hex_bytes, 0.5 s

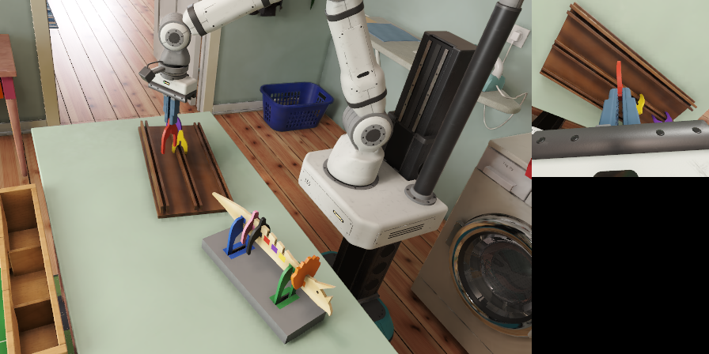R -148 579 1008, -1 100 1, -88 -1 47, 5. Camera 770, 10 58 81, 99 -16 0

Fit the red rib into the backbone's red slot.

A5E27B68C8037FD989FF8
